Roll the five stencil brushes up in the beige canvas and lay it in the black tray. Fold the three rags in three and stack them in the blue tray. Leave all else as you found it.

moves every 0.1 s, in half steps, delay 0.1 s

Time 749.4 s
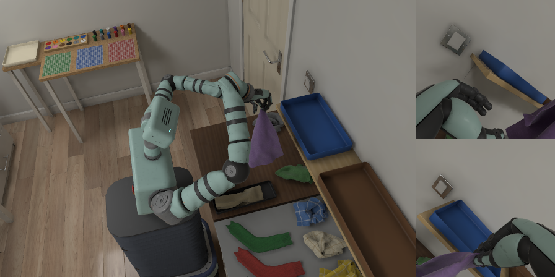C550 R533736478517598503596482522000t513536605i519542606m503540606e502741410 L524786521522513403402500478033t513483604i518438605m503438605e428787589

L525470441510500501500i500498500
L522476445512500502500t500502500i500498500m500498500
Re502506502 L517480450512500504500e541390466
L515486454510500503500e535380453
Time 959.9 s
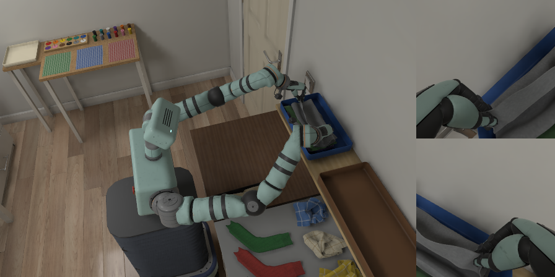C550 R587762462511590543595478522000t512535605i519540605m503538606e516773398 L575762511523597497405522479000t514463605i518456606m504463604e486768531

R486508498499500510500 L484508498497498510500
R486508498499500508500 L486508498499498508500
R488506498497500506500 L488506498499500506500
hold
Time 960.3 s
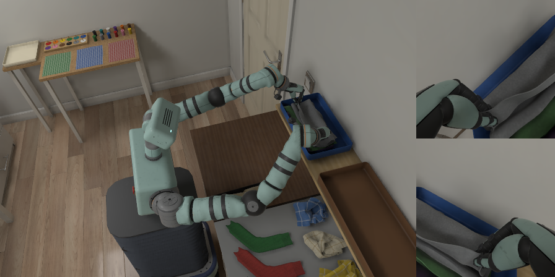C550 R584765461504591542597486522000t512535605i519540605m503538606e516773398 L572765511516599495404514478000t514463605i518456606m504463604e487768531

L494498501
hold
hold
R496498499t503522490 Li498518492m501504497
Rt502515493i498491496m501498497 L496498499500500502500t501485494i499512495m500499499
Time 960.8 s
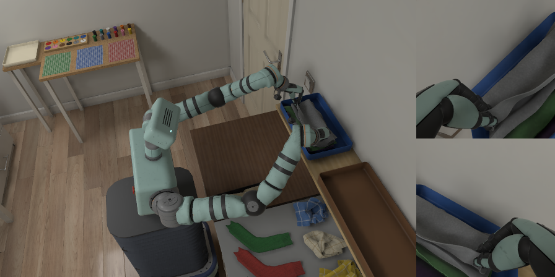C550 R583765461503591541597487522000t512535605i519540605m503538606e516773398 L572766511515599495403513478000t514463605i518456606m504463604e487768531

R496496499500500502500t501501498i499504500m501508500 Lt500500498i500500498m499491500
Rt500491500i500512501m500513501 Lt498510499i500491500m499485501
Rt501490500i500516501m501514500 L494496501t498513499i498490499m499485501
Rt501489500i499512499m501510499 Lt498513499i498491499m500487501
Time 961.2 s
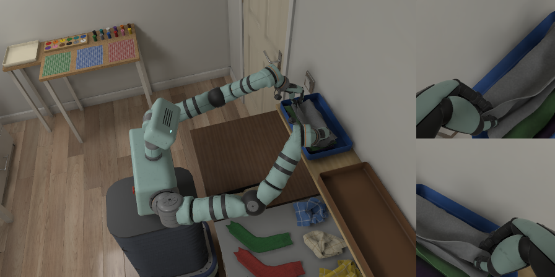C550 R583765461502591541597488522003t512532604i518547606m503548606e516773398 L572766511514599495403512478002t513467604i519452606m504453604e487768531

R494496499500500502500t500495500i499504499m500504499 L494496501500500502500t499506500i499497500m500495501
R494494499t500499500i499499500 Lm500499500
R494490499m500499500 L494490499m500502500
R492484499 L492484499t500499500
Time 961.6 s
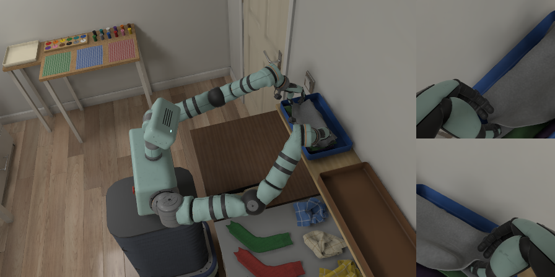C550 R583764461501591541597489522016t513525604i517554605m503554605e515772398 L571765511512599495403511478017t512476604i517446606m503446605e487767530

R490476499 L490478499
R488472498 L488472498
R486472498500500498500 L484470498500500498500
R484470498501500496500 L480468495501500496500
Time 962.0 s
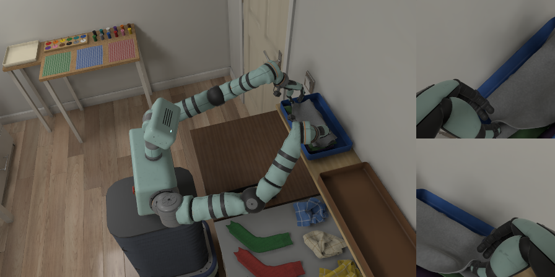C550 R582760460501591541597489522015t513526604i517553606m504553605e515770399 L570761510513599495403511478016t512475604i517447606m503447605e486764529

R480468497501500494500 L479466495501500496500
R477468495 L474464496501500496500
R473468494503500496500 L470464496501500494500
R469468493503500496500 L467466493501500494500
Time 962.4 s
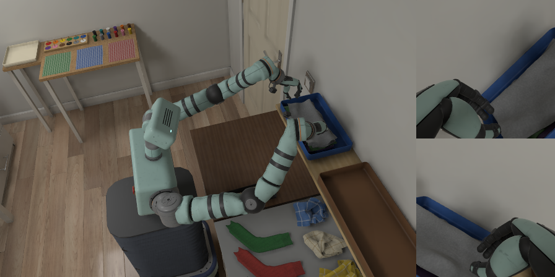C550 R577753459505591542596485522015t513526604i517553606m504553605e514767397 L565753509517598495404515478016t512475604i517447606m503447605e485762531

R463468493501500496500 L461468492501500496500e494492515
R461472492501500496500 L461470492501500496500
R473482494 L473480494
hold
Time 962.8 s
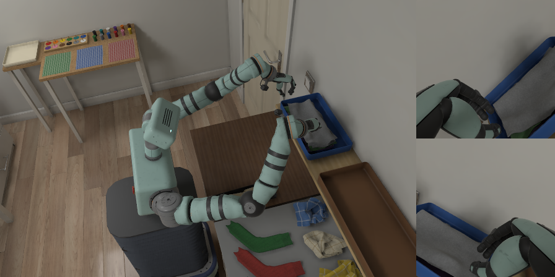C550 R571748458508590542596482521015t513526604i517553606m504553605e514766393 L559747508520598496404519478016t512475604i517447606m503447605e484761533

L498498502
hold
hold
hold
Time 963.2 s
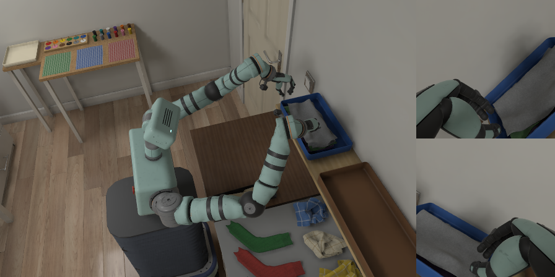C550 R571748458507590542596483522015t513526604i517553606m504553605e514766393 L559747508519598496404518478016t512475604i517447606m503447605e484761534

R494494501
L494496499
R496496499
hold
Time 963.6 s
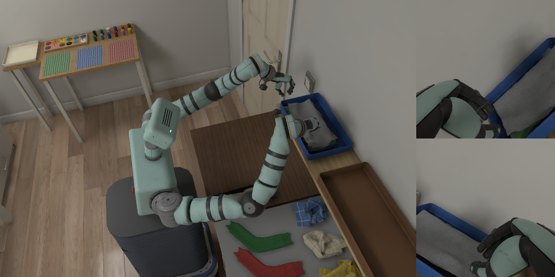C550 R570748458507590542596482522015t513526604i517553606m504553605e514766393 L559747508519598496404518478016t512475604i517447606m503447605e484761534

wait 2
R481492491497500495500t500494500i500506500m500506500 L475494504500500498500t500506500i500494499m500493500
R464490481493502491500t500489500i500511500m500511500 L456490510501500494500t500512500i500488499m500488500
R457488478493502491500t500484500i500516500m500516500 L450488513501500494500t500516500i500484500m500483500
R457488478493502493500t500482500i500517500m500517500 L448488513501500494500t500518500i500482500m500482500
